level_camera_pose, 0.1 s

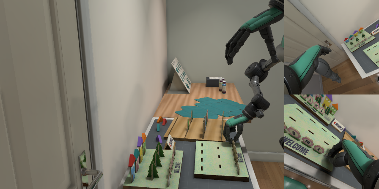R 401 569 1242, -8 100 0, -98 -8 18, 0, tips 14 39 124, 23 54 125, 6 54 125, -10 43 56, -22 41 51. L 297 115 779, 0 100 0, 98 0 -19, 96, tips 15 12 123, 21 -106 124, 4 -106 125, -13 -107 122, -28 -104 102. Base. Camera 621, -1 25 97, 100 4 0
R600642560492600500402492518000t500500500i500500500m500500500r500500500l500500500 L574529445500600500598500481096t500500500i500500500m500500500r500500500l500500500 B500500500

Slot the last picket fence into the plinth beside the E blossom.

R600642561492600500402492518000t500506498i499498499m500498498
